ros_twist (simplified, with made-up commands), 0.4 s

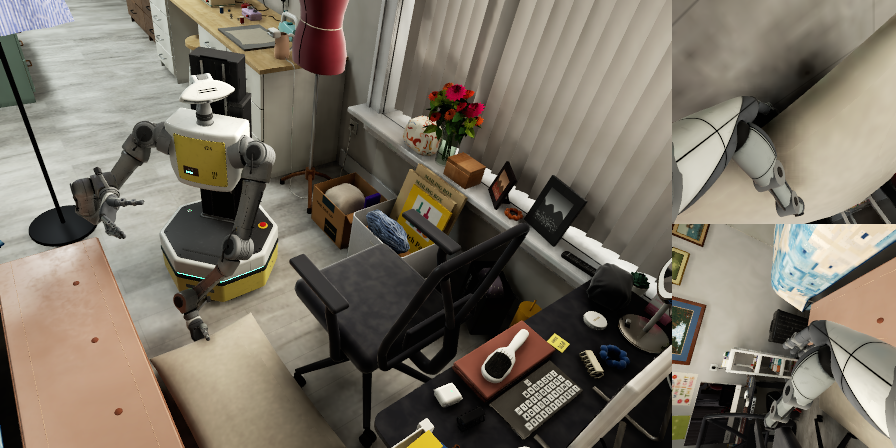R 587 -39 777, 20 96 17, 92 -13 -36, 104, tips 9 -10 133, 25 112 135, 7 113 135, -11 113 131. L 562 177 102, 67 74 -5, 4 4 100, 104, tips 8 18 128, 25 -121 130, 6 -121 130, -11 -122 126. Camera 1621 756 1774, -77 -9 -64, -19 98 10

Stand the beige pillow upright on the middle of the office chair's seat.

right_twist: {linear: {x: 0.000, y: 0.000, z: 0.000}, angular: {x: 0.00, y: 0.00, z: 0.00}}
right_gripper: {position: 0.104}
right_thumb: {thumb_x: 0.000, thumb_y: 0.000, thumb_z: 0.000}
right_index: {index_x: 0.000, index_y: 0.000, index_z: 0.000}
right_middle: {middle_x: 0.000, middle_y: 0.000, middle_z: 0.000}
right_ring: {ring_x: 0.000, ring_y: 0.000, ring_z: 0.000}
left_twist: {linear: {x: 0.019, y: 0.020, z: -0.015}, angular: {x: 0.00, y: 0.00, z: 0.00}}
left_gripper: {position: 0.104}
left_thumb: {thumb_x: -0.001, thumb_y: 0.003, thumb_z: -0.001}
left_index: {index_x: 0.000, index_y: -0.003, index_z: -0.003}
left_middle: {middle_x: 0.000, middle_y: -0.003, middle_z: -0.001}
left_ring: {ring_x: 0.000, ring_y: -0.002, ring_z: -0.003}
